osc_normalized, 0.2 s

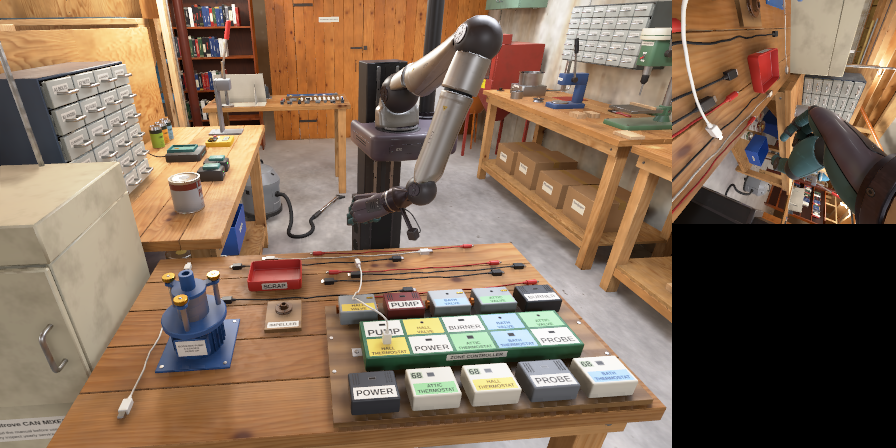R 238 -179 155, -77 1 -64, -1 -100 0, 14, tips 16 26 124, 15 68 125, 7 43 74, -10 40 66, -22 40 59. Base. Camera 1221 -490 670, -87 21 -45, 25 97 -1

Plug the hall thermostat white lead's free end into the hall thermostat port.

[-0.004, 0.002, -0.189, -0.001, 0.001, 0.013, 0.72, 0.000, 0.000, 0.000, 0.000, 0.000, 0.000, 0.000, 0.000, 0.000, 0.000, 0.000, 0.000, 0.000, 0.000, 0.000, 0.000, 0.000, 0.000]
